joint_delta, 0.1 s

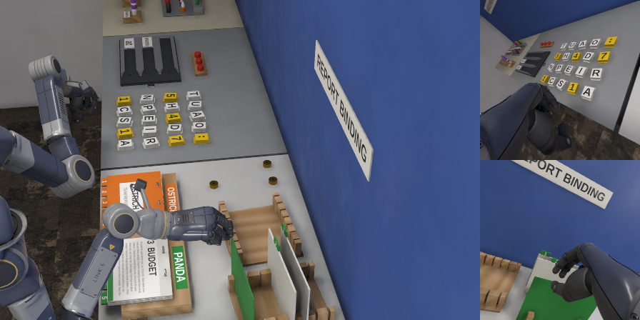R joints 4 17 -26 119 -28 -72 44, 542 -133 1055, 58 7 -81, 77 -35 53, 11, tips 15 34 124, 24 60 126, 6 60 126, -10 41 66, -21 39 60. L joints 17 49 50 98 -19 -96 -35, 401 559 997, 0 0 -100, -76 -65 0, 17, tips 17 -24 106, 17 -70 107, 6 -44 74, -10 -40 66, -22 -40 59. Torso joints 610. Base. Camera 104 -1282 2135, 32 75 -58, 92 -39 0

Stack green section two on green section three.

R542637561413666424413499t500501500i501500500m500500500l499500499 L500499500501500499500500t500500500i500500500m500500499r500500500l500500500 B500500500
